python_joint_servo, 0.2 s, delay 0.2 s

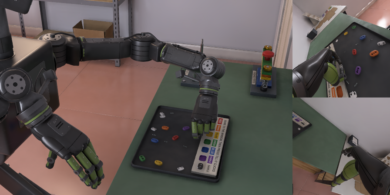R joints 113 72 -73 128 -92 95 -125, 384 -274 211, 0 0 -100, 100 0 0, 96, tips 15 -12 123, 21 106 124, 4 106 125, -13 107 122, -28 104 102. L joints 82 41 -78 66 116 -76 -67, 557 201 12, 1 -2 -100, -3 100 -2, 6, tips 18 -32 107, 18 -60 109, 6 -45 62, -10 -42 56, -22 -42 51. Torso joints 247. Base. Camera 745 -843 789, -28 81 -52, 94 33 0
right.servo_j([1.967, 1.257, -1.281, 2.226, -1.605, 1.657, -2.188])
right.gripper.move(0.096)
right.move_thumb(0.015, -0.012, 0.123)
right.move_index(0.021, 0.106, 0.124)
right.move_middle(0.004, 0.106, 0.125)
right.move_ring(-0.013, 0.107, 0.122)
right.move_little(-0.028, 0.104, 0.102)
left.servo_j([1.426, 0.717, -1.367, 1.155, 2.033, -1.329, -1.178])
left.gripper.move(0.006)
left.move_thumb(0.018, -0.032, 0.107)
left.move_index(0.018, -0.060, 0.109)
left.move_middle(0.006, -0.045, 0.062)
left.move_ring(-0.010, -0.042, 0.056)
left.move_little(-0.022, -0.042, 0.051)
torso.move(0.247)
base.move(0.000, 0.000, 0.000)

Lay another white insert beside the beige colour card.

left.servo_j([1.410, 0.706, -1.366, 1.133, 2.028, -1.323, -1.196])
left.gripper.move(0.000)
left.move_thumb(0.017, -0.036, 0.105)
left.move_index(0.019, -0.055, 0.106)
left.move_ring(-0.010, -0.042, 0.057)
left.move_little(-0.021, -0.041, 0.052)
